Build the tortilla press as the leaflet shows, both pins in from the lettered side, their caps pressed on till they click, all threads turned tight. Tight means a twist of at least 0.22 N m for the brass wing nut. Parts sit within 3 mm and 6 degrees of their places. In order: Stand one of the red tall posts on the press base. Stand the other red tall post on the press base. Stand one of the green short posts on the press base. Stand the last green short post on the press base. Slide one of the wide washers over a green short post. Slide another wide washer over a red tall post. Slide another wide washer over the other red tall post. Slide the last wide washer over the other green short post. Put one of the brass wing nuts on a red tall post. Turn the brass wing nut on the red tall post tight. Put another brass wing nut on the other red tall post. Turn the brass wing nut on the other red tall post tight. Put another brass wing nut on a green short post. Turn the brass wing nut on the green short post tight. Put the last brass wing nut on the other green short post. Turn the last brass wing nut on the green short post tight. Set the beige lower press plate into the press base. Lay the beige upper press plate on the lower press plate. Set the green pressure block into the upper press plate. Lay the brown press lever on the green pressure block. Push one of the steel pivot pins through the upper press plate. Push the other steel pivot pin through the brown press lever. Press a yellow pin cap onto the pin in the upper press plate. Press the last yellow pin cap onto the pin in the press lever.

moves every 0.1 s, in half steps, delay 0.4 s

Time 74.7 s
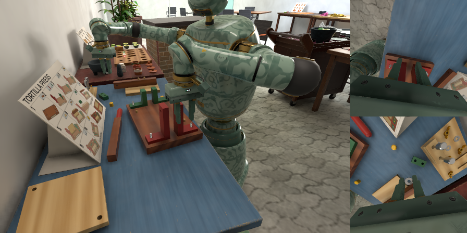C531 R409582509499600499402499520021e437538576 L503586393501600500407501462036e570542368

R620502454498494498500
R622500452
R622500452500496498500
R622502452500496498500e490516407
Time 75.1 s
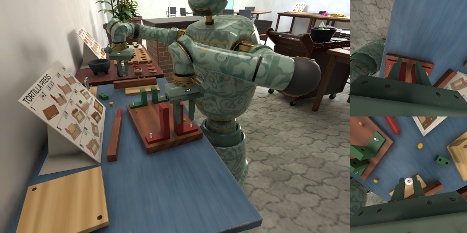C531 R434583500499600500401499517021e435539573 L503586393501600500407501462036e570542368

R620506454
R612524457498496498500
R598544462
R566562475
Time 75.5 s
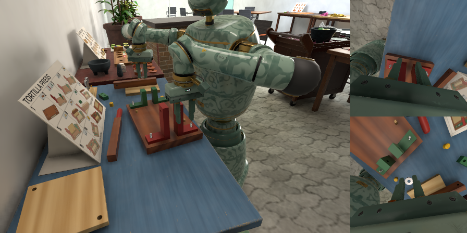C531 R459583491499600500401499514021e433540560 L503586393501600500407500462036e570542368

R535570489500500498497
R512556497
R506536499
R502516498
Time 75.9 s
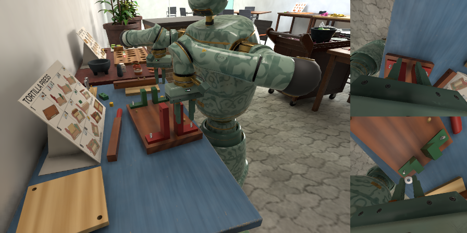C531 R480589483499600499401499512020e433545539 L503586393501600500407500462036e570542368

hold
hold
hold
hold
